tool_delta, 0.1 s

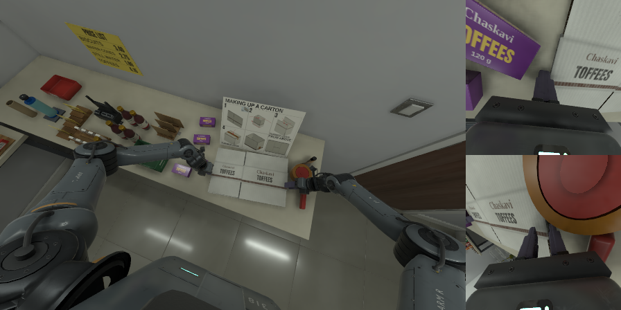R 312 867 153, -52 85 9, 84 53 -15, 26. L -139 885 237, 17 98 -3, 97 -17 -18, 0. Base. Camera 899, 0 93 36, 100 0 0

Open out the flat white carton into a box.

R500499509500500500500 L500503501500500500501 B500500500
